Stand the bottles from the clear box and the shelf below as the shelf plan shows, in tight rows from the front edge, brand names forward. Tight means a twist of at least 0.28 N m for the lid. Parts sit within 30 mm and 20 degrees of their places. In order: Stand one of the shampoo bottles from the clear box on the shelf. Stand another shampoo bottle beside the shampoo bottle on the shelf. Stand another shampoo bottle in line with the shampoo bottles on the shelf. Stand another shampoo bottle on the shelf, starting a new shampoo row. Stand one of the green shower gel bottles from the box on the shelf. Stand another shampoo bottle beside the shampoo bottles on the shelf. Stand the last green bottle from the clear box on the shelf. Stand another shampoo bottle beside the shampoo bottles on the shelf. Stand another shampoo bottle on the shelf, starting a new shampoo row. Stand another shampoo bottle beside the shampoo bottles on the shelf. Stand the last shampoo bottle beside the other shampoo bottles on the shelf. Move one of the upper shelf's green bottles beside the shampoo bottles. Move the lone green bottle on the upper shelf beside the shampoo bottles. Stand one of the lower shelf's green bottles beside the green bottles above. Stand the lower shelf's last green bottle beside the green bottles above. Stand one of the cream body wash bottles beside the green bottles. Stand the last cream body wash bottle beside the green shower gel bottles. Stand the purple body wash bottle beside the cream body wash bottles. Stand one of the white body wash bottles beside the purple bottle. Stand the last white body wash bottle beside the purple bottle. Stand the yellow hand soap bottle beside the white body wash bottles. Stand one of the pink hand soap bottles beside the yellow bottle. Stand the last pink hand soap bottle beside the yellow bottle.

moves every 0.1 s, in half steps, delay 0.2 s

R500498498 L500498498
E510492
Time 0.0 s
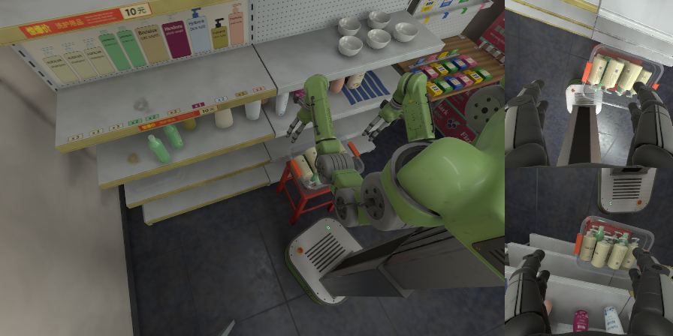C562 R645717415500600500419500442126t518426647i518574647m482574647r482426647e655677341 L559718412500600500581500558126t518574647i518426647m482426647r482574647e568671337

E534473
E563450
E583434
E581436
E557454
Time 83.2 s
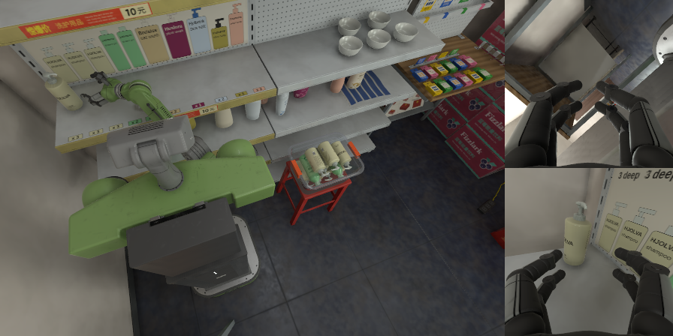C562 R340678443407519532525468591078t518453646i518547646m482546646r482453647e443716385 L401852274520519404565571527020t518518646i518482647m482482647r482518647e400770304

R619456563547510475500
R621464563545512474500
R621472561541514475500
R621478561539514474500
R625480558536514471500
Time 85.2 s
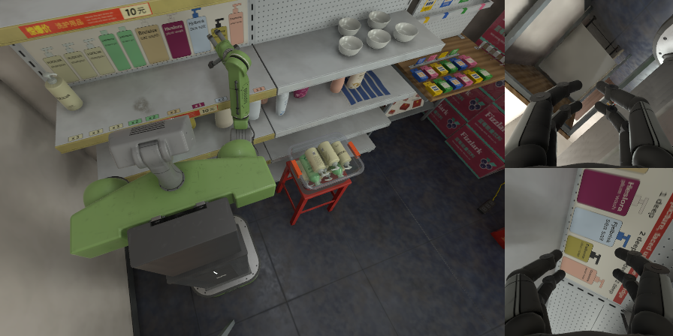C562 R468667487464531588458411515078t518453646i518547646m482546646r482453647e490716399 L401851274520519404565571527020t518518646i518482647m482482647r482518647e400770303

hold
R530500497502504492500t500503500i500497500m500497500r500503500
R582504497504508478500t500507500i500491500m500491500r500509500
R623510495506512466500t500502500i500497500m500497500r500502500e549506502
R634512490503512461500t500499500i500502500m500502500r500499500
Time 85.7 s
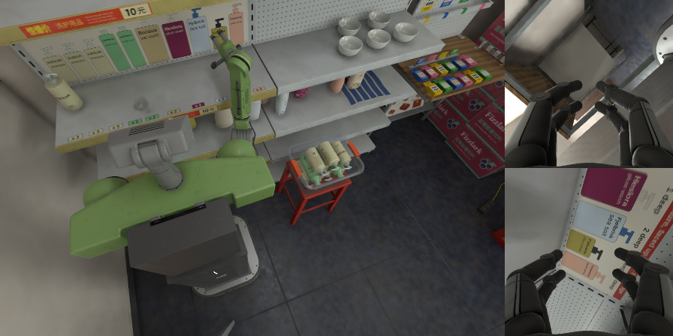C562 R475667487469532589452414514072t518456646i518544646m482543646r482456647e493717399 L401851274520519404565571527020t518518646i518482647m482482647r482518647e400770303

R636514484501512461500i500504500
R634516479499512460500
R631518474497512460500
R628520469495510461500
R628524463491508460500
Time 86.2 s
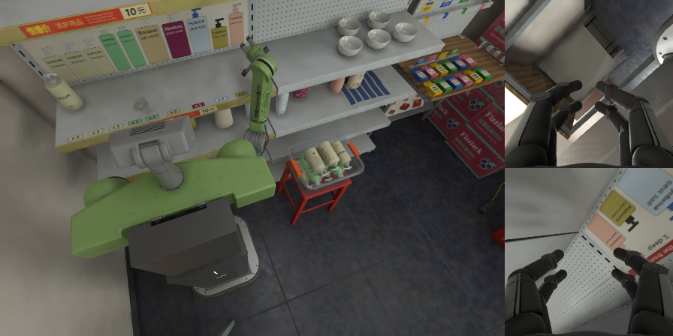C562 R511672484491538592426436520074t518455646i518545647m482545646r482455647e507718397 L401851274520519404565571527020t518518646i518482647m482482647r482518647e400770303

R627528459489508461500
R622532455487506461500
R619536452482504461500
R616542449478502462500
R612550446475500465500
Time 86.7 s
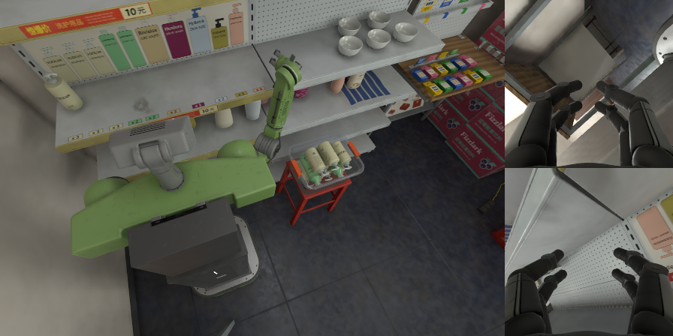C562 R545680473511548587410468529074t518455646i518545647m482545646r482455647e520720391 L401851274520519404565571527020t518518646i518482647m482482647r482518647e400770303

R607558442472496467500e542516477 Le499500502
R601566441469494470500
R593574440468492474500
R583582439465488477500
R573590436464486481500
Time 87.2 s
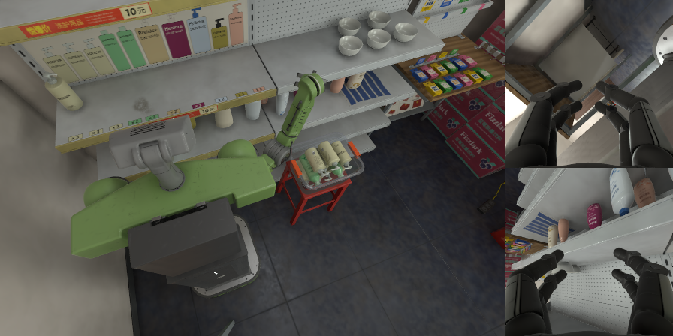C562 R573697458523563574404502528074t518455646i518545647m482545646r482455647e530723384 L401851274520519404565571527020t518518646i518482647m482482647r482518647e400770303

R565596436465484485500
R557604436463482491500
R546608437464480495500
R534610435465480498500
R526612433466478500500e495520474
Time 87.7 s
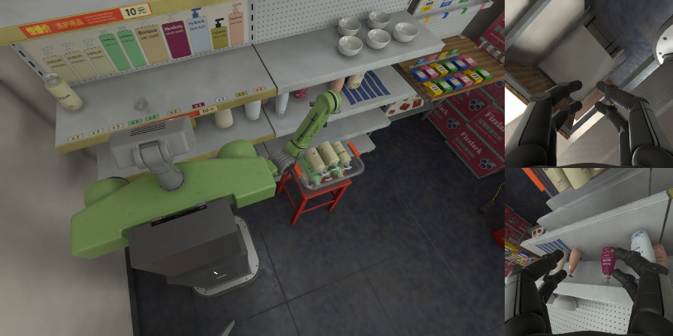C562 R590724441521582554402519508074t518455646i518545647m482545646r482455647e534729377 L401851274520519404565571527020t518518646i518482647m482482647r482518647e400770303

R517612430465476504500e490514472
R509612430468476509500e487512473
R499614427469476512500e483512472
R491612424471476512500e481510471 Le499500504
R485602431475478513500e482512476
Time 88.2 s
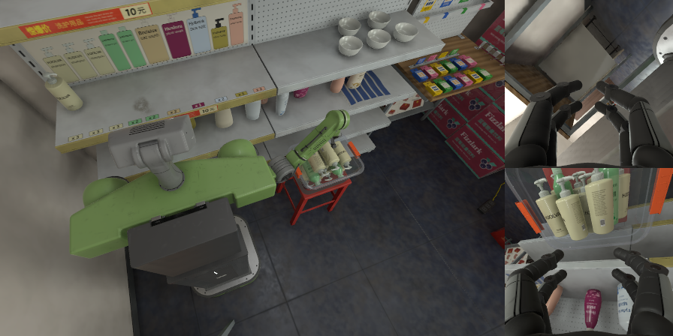C562 R594754422506595531403513481074t518455646i518545647m482545646r482455647e532734369 L401851274520519404565571527020t518518646i518482647m482482647r482518647e400770304

R484586441480482513500e489510482 Le500502500
R487558459487488509500
R492526479494494505500
R498502493498498501500
hold
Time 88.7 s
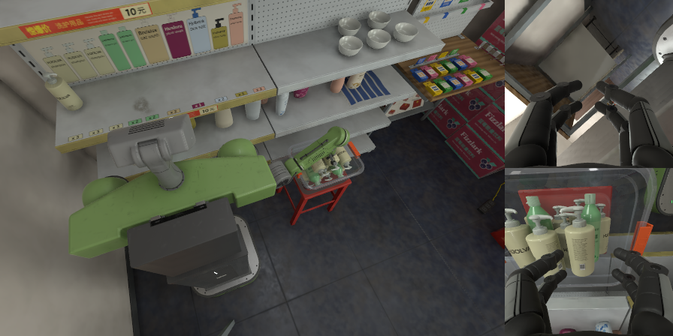C562 R590774409494598517406500467074t518455646i518545647m482545646r482455647e529736365 L401851274520519404565571527020t518518646i518482647m482482647r482518647e400770304

hold
R504514520
R511532539501502498500
R513548546
R509558540502502499500
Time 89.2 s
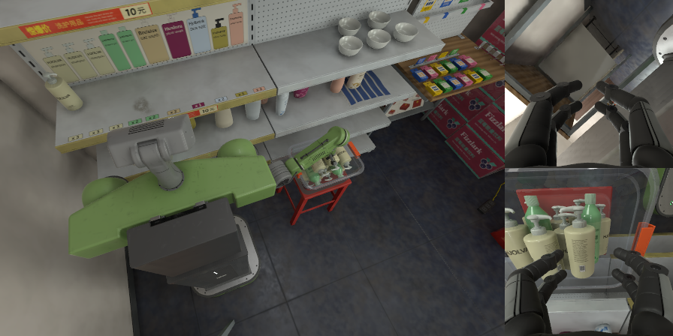C562 R592777413494598516406499467074t518455646i518545647m482545646r482455647e531738367 L401851273520519404565571527020t518518646i518482647m482482647r482518647e400770304

R503564530
R497562518
R495552511
R496540507
R496528505
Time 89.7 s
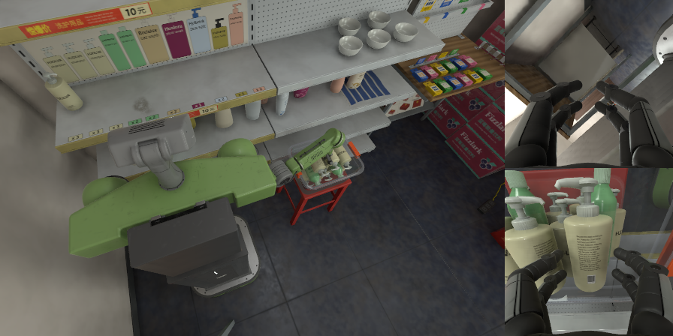C562 R593793420494598517405500468074t518455646i518545646m482545646r482455647e531744370 L401851274520519404565571527020t518518646i518482647m482482647r482518647e400770304

R497520503
R498510499
hold
hold
hold
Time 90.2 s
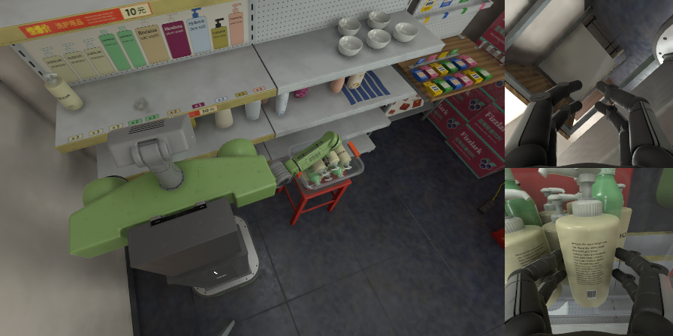C562 R592797421494598517405500468074t518455646i518545647m482545646r482455647e531746370 L401851274520519404565571527020t518518646i518482647m482482647r482518647e400770304

hold
hold
R496500501
hold
R496498501
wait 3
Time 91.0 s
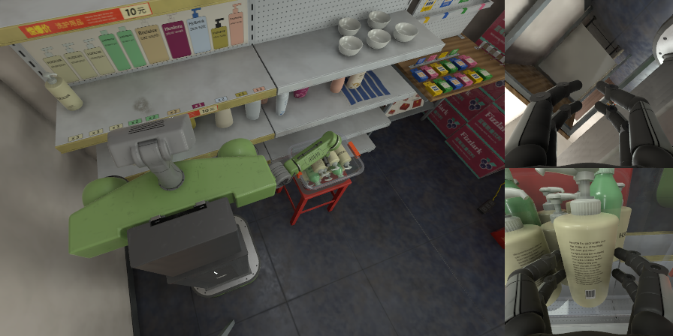C562 R592798421494598517405500468074t518455646i518545647m482545646r482455647e530746370 L401851274520519404565571527020t518518646i518482647m482482647r482518647e400770304

Rt500506500i500495500m500495500r500505500
hold
Rt501500500i500495500m500495500r500505500
Rt500501500i500499500m500499500r500501500
Rt500510499i500486499m500486499r500514499
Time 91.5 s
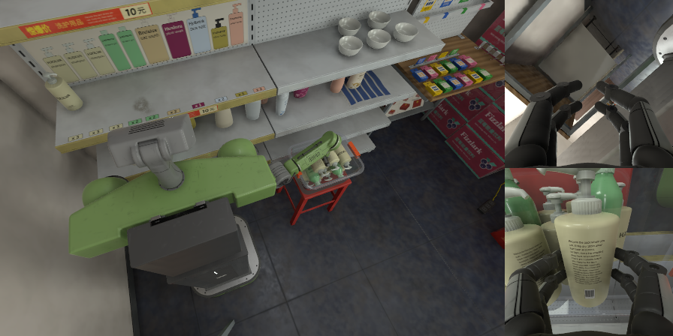C562 R592798421494598517405500468069t518457646i518542647m482542646r482457647e530746370 L401851274520519404565571527020t518518646i518482647m482482647r482518647e400770304

Rt500521497i500473495m500473495r500528495
Rt500528494i500463490m500463490r500538489
hold
Rr500537490
hold
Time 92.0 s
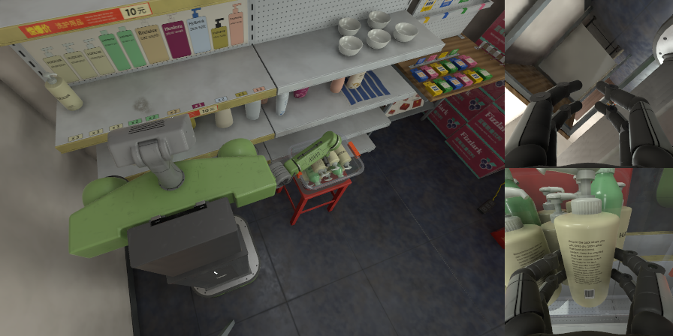C562 R592798421494598517405500468065t518459646i518540647m482540646r482459646e530746370 L401851274520519404565571527020t518518646i518482647m482482647r482518647e400770304

hold
R499486498
R499470496
R501444496
R502422494
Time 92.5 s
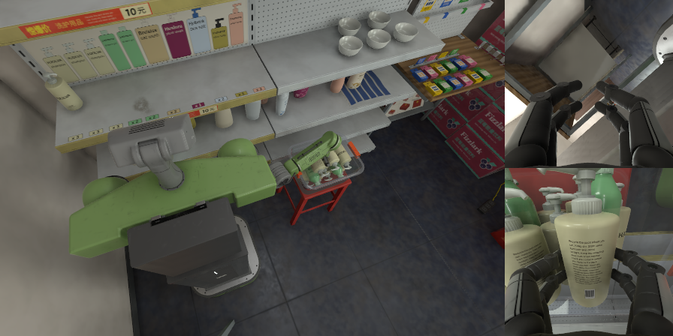C562 R592796421494598517405500468065t518459646i518540647m482540646r482459646e530746370 L401851274520519404565571527020t518518646i518482647m482482647r482518647e400770304

R501402496502502501500
R502396499501508504500
R502410507503522509500
R500430513508538515500
R501442519511550518500
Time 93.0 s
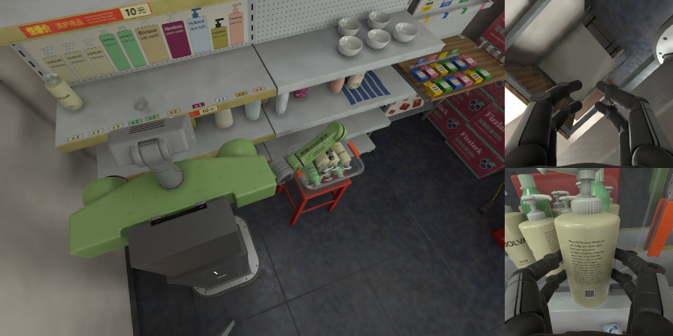C562 R592774421493598519403498475065t518459646i518540647m482540646r482459646e533735371 L401851274520519404565571527020t518518646i518482647m482482647r482518647e400770304

R501442525513556520500
R499436531515558521500
R496428534516558522500
R495420538518558522500
R492414541518556524500
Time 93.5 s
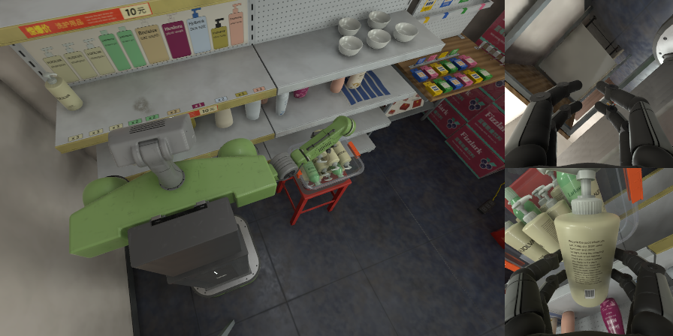C562 R592759429489593536405480522065t518459646i518540647m482540646r482459646e535725370 L401851274520519404565571527020t518518646i518482647m482482647r482518647e400770304

R487406544519554527500
R479398548523552528500
R471388550524550530500
R462382549526546533500e493480504
R453380546525540535500e496494507
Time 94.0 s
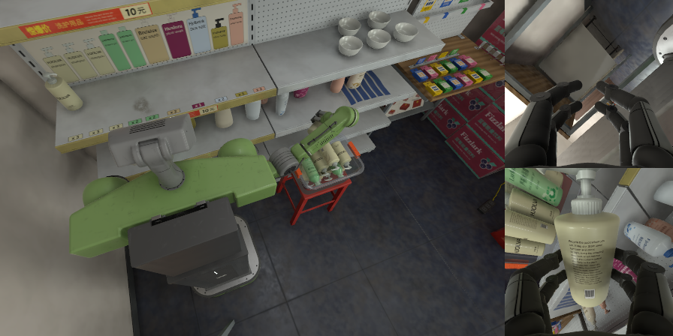C562 R588735442490581557433452557065t518459646i518540647m482540646r482459646e533715370 L401851274520519404565571527020t518518646i518482647m482482647r482518647e400770304

R445382544526536537500e497504510
R436384539526530539500e495504511
R425388536526524539500e493504510
R416392529523520540500e490504512
R409398525521514540500e490506514 Le500502500
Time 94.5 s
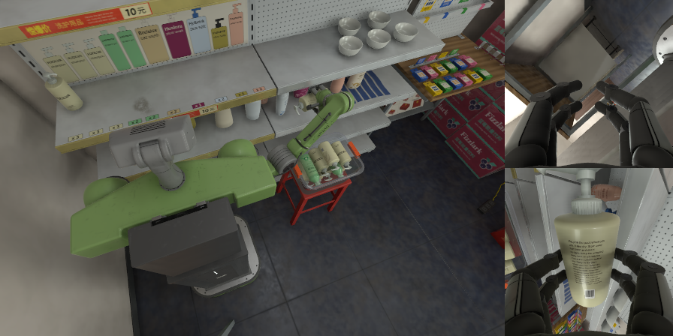C562 R573705454487562577473423558065t518459646i518540647m482540646r482459646e531715372 L401851274520519404565571527020t518518646i518482647m482482647r482518647e400770303

R403406519519508541500e490508514 Le499500502
R396412513517504541500e487510515 Le499500504
R389420507515500542500
R385426501513496541500
R380434495509490540500
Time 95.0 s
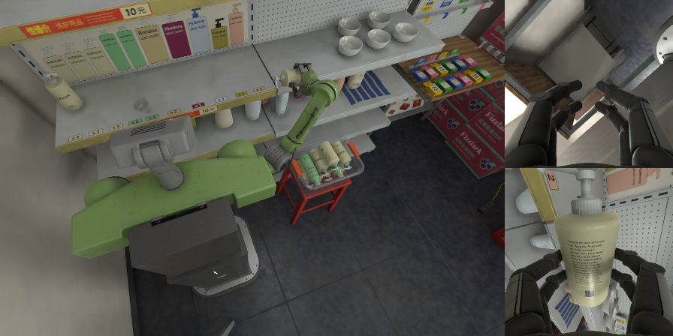C562 R547681460475542587508411545065t518459646i518540647m482540646r482459646e527716376 L401851274520519404565571527020t518518646i518482647m482482647r482518647e400770303

R375442492507486540500
R372450487503484539500
R370458480499482539500
R370468476497478539500
R368476473493474538500
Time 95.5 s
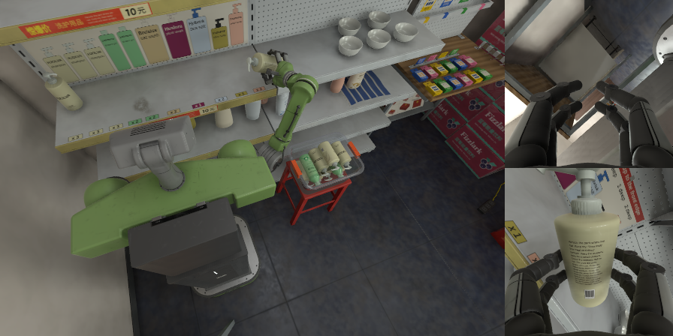C562 R514666458453526585534417544065t518459646i518540647m482540646r482459646e518717376 L401851274520519404565571527020t518518646i518482647m482482647r482518647e400770303

R367484471490472534500
R368492467486470533500
R369500465480466532500
R369506463477464529500
R371514463474464525500
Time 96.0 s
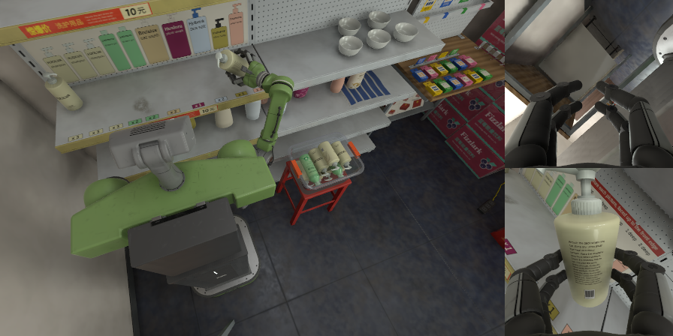C562 R478663450428515568545436562065t518459646i518540647m482540646r482459646e508722378 L401851274520519404565571527020t518518646i518482647m482482647r482518647e400770303

R372520462470464522500
R372526460469464520500
R375532458466464517500
R377538457465466512500
R378542455464466508500
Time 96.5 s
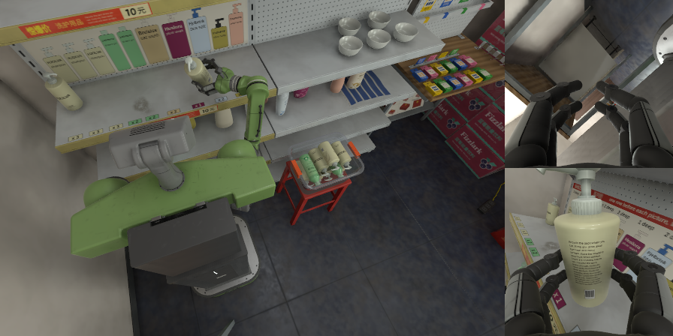C562 R444669439408513538531464588065t518459646i518540647m482540646r482459646e495727377 L401851274520519404565571527020t518518646i518482647m482482647r482518647e400770303

R381546452465466504500
R386548449466468500500
R402544452469474499500
R424538461476480497500
R459522477486488498500
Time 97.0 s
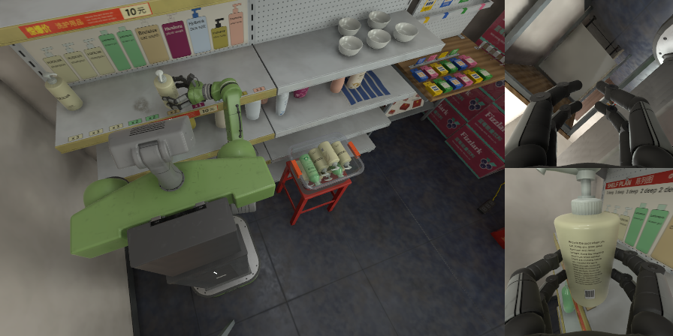C562 R414680426401516507506494600065t518459646i518540647m482540646r482459646e485730374 L401851274520519404565571527020t518518646i518482647m482482647r482518647e400770303

R486508492
R501500498
hold
hold
hold
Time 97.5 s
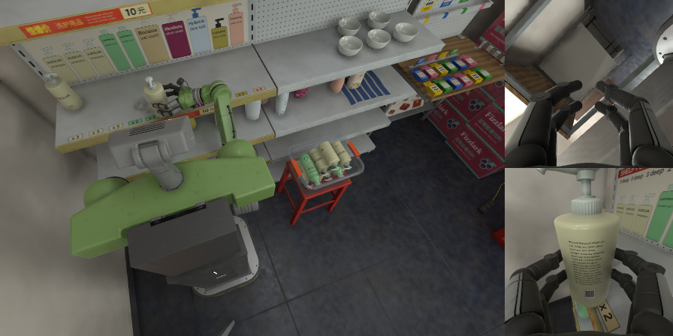C562 R408683424401517500501500600065t518459646i518540647m482540646r482459646e483730374 L401851274520519404565571527020t518518646i518482647m482482647r482518647e400770303

R503498497
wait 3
R497506510e497508511
R491514522e493514523
R487522536502500501500e491514531
R485524542e490514533 Le500500500
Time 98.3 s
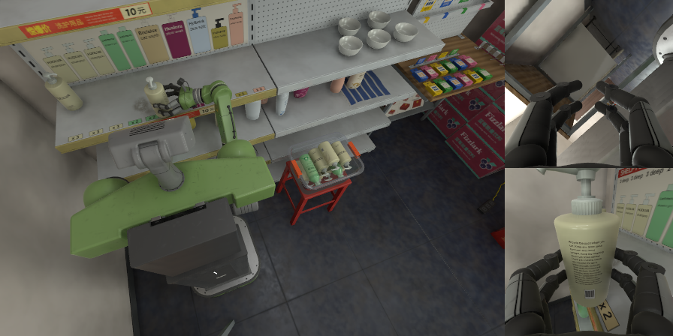C562 R408685425401517501501500600065t518459646i518540647m482540646r482459646e482732376 L401852274520519404565571527020t518518646i518482647m482482647r482518647e400770303

R488522540e491508529
R490514533
R493508525
R493506517
R498506508
